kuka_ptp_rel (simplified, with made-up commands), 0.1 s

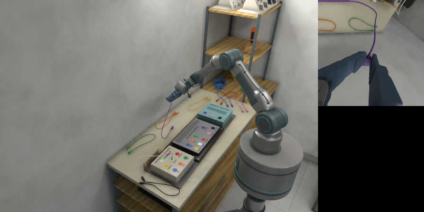R joints 41 50 85 74 57 -68, 678 -296 311, 69 47 -56, 9 70 71, 13. Torso joints 337. Base. Camera 260 1272 1325, 25 -80 -55, -96 -29 -2

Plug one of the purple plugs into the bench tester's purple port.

PTP_REL {A1 0.70, A2 1.18, A3 0.89, A4 2.89, A5 0.44, A6 2.29}
GRIP(0.0)
